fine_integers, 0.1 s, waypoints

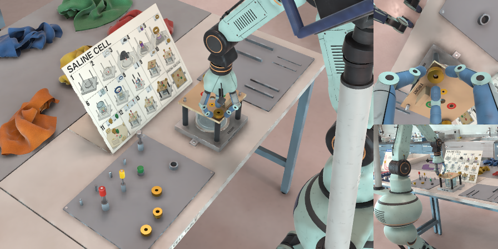R 363 -9 141, 0 0 -100, 100 10 0, 37, tips 0 -27 147, 23 13 146, -23 13 147. Base. Camera -181 870 1100, 43 -57 -70, -80 -60 -1
36319,-902,14056,21071,23221,-15,3719,0,-2667,14676,2311,1330,14638,-2294,1319,14696,0,0,0

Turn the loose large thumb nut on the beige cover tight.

36320,-895,13809,14495,27809,22,3749,0,-2639,14672,2362,1350,14644,-2321,1298,14712,15,-19,-2
